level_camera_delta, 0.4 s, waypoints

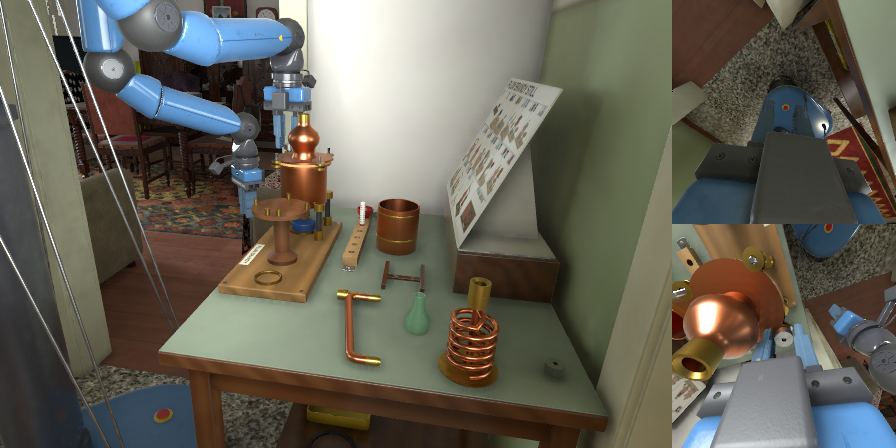R -105 186 1012, 0 100 -1, -94 0 33, 30. L -229 396 1135, 0 100 0, 54 0 -84, 27. Base. Camera 1176, 1 35 94, 100 -2 0

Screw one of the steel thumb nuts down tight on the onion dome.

R501498500494412499500 L500500500 B500500500
